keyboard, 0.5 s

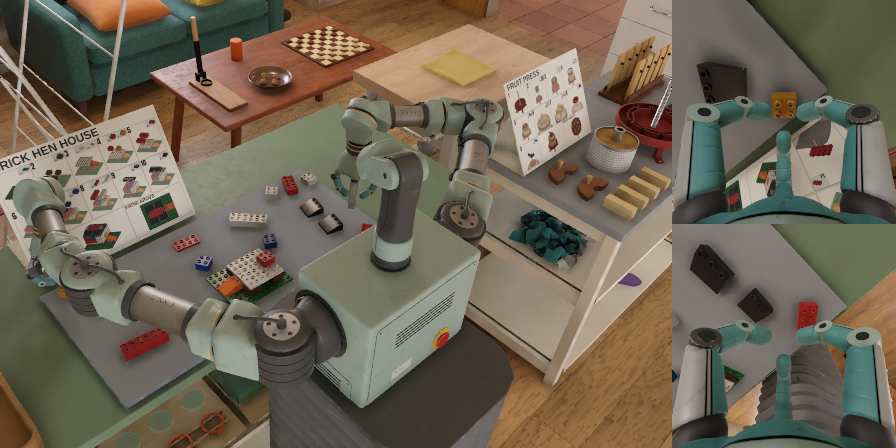R 100 1008 1271, -1 100 0, 79 0 -61, 32, tips 0 -24 133, 21 12 133, -21 12 133. L -546 1069 1012, 0 100 0, -90 0 -44, 32, tips 0 24 132, 21 -12 132, -21 -12 133. Base. Camera 1965, 4 65 76, 100 -6 0

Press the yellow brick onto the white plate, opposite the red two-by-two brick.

R> d1 f3 e1 L> x1
